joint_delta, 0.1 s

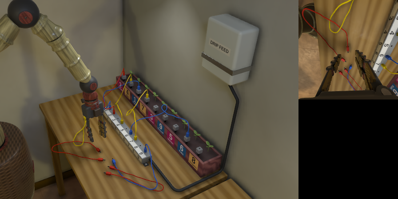R joints -7 20 20 114 -19 25 91, 516 22 99, 6 -13 -99, 92 39 0, 51. Torso joints 261. Base. Camera 344 -1210 1141, 28 78 -56, 95 -31 3

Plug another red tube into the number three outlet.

R493503505499501494516500 B500500500
